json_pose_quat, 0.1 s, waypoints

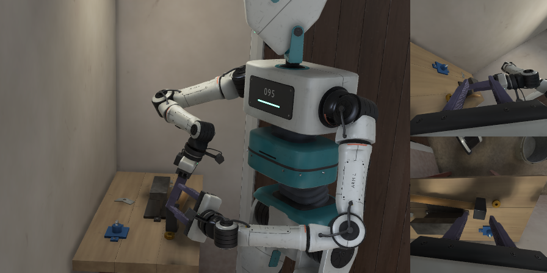R 333 -224 846, 25 -23 -94, 67 74 0, 64. L 398 -78 920, -1 -100 0, -40 1 92, 60. Base. Camera 1114 1181 1533, -52 -81 -28, -85 53 4
{"right": {"position": [0.333, -0.224, 0.846], "rotation": [0.162, 0.355, 0.919, -0.063], "gripper": 0.064}, "left": {"position": [0.398, -0.078, 0.920], "rotation": [0.694, 0.690, -0.149, 0.142], "gripper": 0.060}, "base": [0.000, 0.000, 0.000]}

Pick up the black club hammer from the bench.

{"right": {"position": [0.334, -0.224, 0.846], "rotation": [0.157, 0.355, 0.919, -0.064]}, "left": {"position": [0.396, -0.078, 0.886], "rotation": [0.694, 0.692, -0.145, 0.139]}}
